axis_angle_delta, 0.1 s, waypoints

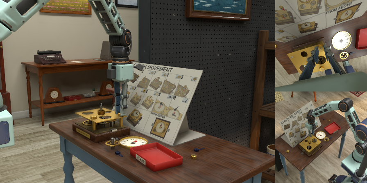R 538 121 103, 0 0 -100, 4 -100 0, 23. Base. Camera -32 -847 395, 55 81 -19, 83 -56 1

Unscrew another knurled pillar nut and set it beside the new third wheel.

position: 0.1 0.0 -0.1; rotation: -0.01 -0.01 1.00 27.4; gripper: 1.9
base: -0.1 -0.1 0.0
